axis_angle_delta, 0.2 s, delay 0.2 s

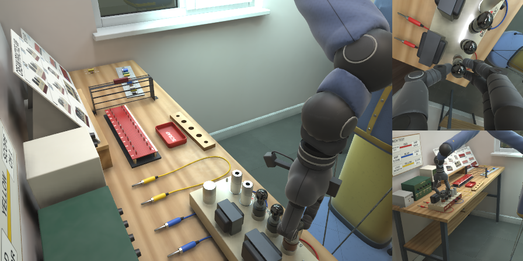R 713 280 137, -1 -2 -100, -89 -45 1, 21, tips 0 -23 175, 15 20 177, -15 21 177. Base. Camera 1053 538 632, -35 -75 -57, -90 43 -1

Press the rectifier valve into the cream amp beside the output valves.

position: -0.1 0.1 0.0; rotation: -0.19 0.97 0.15 0.1; gripper: 3.2; thumb: 0.0 -0.8 0.0; index: 0.0 1.0 0.0; middle: 0.0 0.9 0.0
base: 0.0 0.0 0.0
